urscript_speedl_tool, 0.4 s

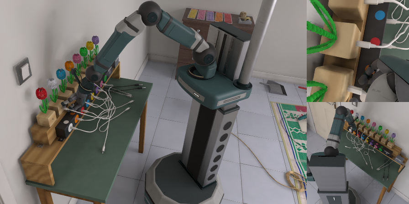R -364 793 977, -73 44 -53, 16 86 49, 19, tips 17 23 106, 17 71 108, 7 44 73. Base. Camera 1040, 4 59 81, 100 -7 0

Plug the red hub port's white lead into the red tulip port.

speedl(in_tool([-0.093, -0.031, -0.101, 0.04, -0.20, -0.26]), a=5)
rq_move(205)
set_thumb([0.000, 0.000, 0.000])
set_index([0.000, 0.000, 0.000])
set_middle([-0.001, -0.001, -0.003])
set_base([0.000, 0.000, 0.000])
